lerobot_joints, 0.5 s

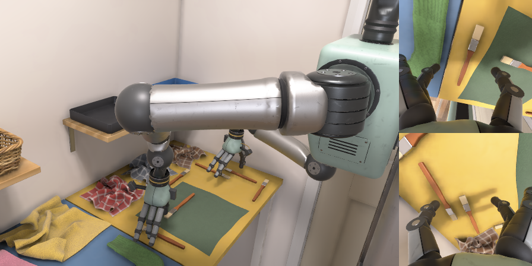R joints 5 -6 15 102 -26 -106 -61, 478 -265 860, 1 1 -100, 32 95 1, 101, tips 0 -61 145, 23 102 129, 0 58 146, -23 103 129. L joints 84 32 -118 94 -58 -8 -102, 497 185 862, 1 -1 -100, 28 -96 1, 102, tips 0 61 145, 23 -103 129, 0 -58 147, -23 -100 132. Torso joints 856. Base. Camera -24 854 1549, 47 -79 -41, -84 -54 8
{"right_j1.pos": 4.8, "right_j2.pos": -6.4, "right_j3.pos": 15.0, "right_j4.pos": 102.1, "right_j5.pos": -25.5, "right_j6.pos": -105.8, "right_j7.pos": -61.1, "right_grip.pos": 80, "right_thumb_x.pos": 0.0, "right_thumb_y.pos": -61.2, "right_thumb_z.pos": 144.9, "right_index_x.pos": 23.0, "right_index_y.pos": 102.4, "right_index_z.pos": 129.0, "right_middle_x.pos": 0.0, "right_middle_y.pos": 57.9, "right_middle_z.pos": 146.4, "right_ring_x.pos": -23.0, "right_ring_y.pos": 102.6, "right_ring_z.pos": 128.9, "left_j1.pos": 83.5, "left_j2.pos": 32.1, "left_j3.pos": -118.0, "left_j4.pos": 94.2, "left_j5.pos": -58.4, "left_j6.pos": -7.9, "left_j7.pos": -102.5, "left_grip.pos": 81, "left_thumb_x.pos": 0.0, "left_thumb_y.pos": 61.3, "left_thumb_z.pos": 145.3, "left_index_x.pos": 23.0, "left_index_y.pos": -103.2, "left_index_z.pos": 128.5, "left_middle_x.pos": 0.0, "left_middle_y.pos": -57.9, "left_middle_z.pos": 146.7, "left_ring_x.pos": -23.0, "left_ring_y.pos": -99.8, "left_ring_z.pos": 131.7, "t1.pos": 856.5, "forward.pos": 0.0, "left.pos": 0.0, "turn_left.pos": 0.0}

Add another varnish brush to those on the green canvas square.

{"right_j1.pos": 5.0, "right_j2.pos": -6.3, "right_j3.pos": 16.1, "right_j4.pos": 101.6, "right_j5.pos": -26.2, "right_j6.pos": -105.6, "right_j7.pos": -63.1, "right_grip.pos": 55, "right_thumb_x.pos": 0.0, "right_thumb_y.pos": -48.5, "right_thumb_z.pos": 145.2, "right_index_x.pos": 23.0, "right_index_y.pos": 102.4, "right_index_z.pos": 129.1, "right_middle_x.pos": 0.0, "right_middle_y.pos": 36.2, "right_middle_z.pos": 136.3, "right_ring_x.pos": -23.0, "right_ring_y.pos": 102.4, "right_ring_z.pos": 128.8, "left_j1.pos": 83.5, "left_j2.pos": 31.9, "left_j3.pos": -118.3, "left_j4.pos": 93.8, "left_j5.pos": -58.1, "left_j6.pos": -7.7, "left_j7.pos": -104.2, "left_grip.pos": 55, "left_thumb_x.pos": 0.0, "left_thumb_y.pos": 48.5, "left_thumb_z.pos": 145.5, "left_index_x.pos": 23.0, "left_index_y.pos": -102.4, "left_index_z.pos": 129.0, "left_middle_x.pos": 0.0, "left_middle_y.pos": -36.0, "left_middle_z.pos": 136.4, "left_ring_x.pos": -23.0, "left_ring_y.pos": -102.7, "left_ring_z.pos": 129.0, "t1.pos": 856.5, "forward.pos": 0.1, "left.pos": 0.1, "turn_left.pos": 0.0}
